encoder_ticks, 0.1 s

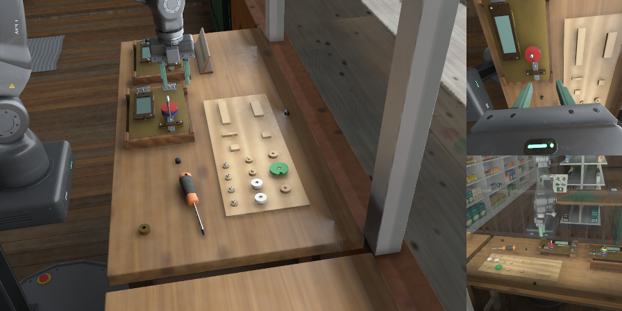R joints -24 27 92 0 61 -66, 489 116 161, 0 0 -100, 100 0 0, 48. Torso joints 503. Base. Camera 480 -1080 815, 10 79 -61, 99 -16 -4
1780,2352,3100,2049,2738,1293,48,503,0,0,2048

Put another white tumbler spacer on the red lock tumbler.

1855,2369,3065,2047,2758,1220,48,503,0,0,2048
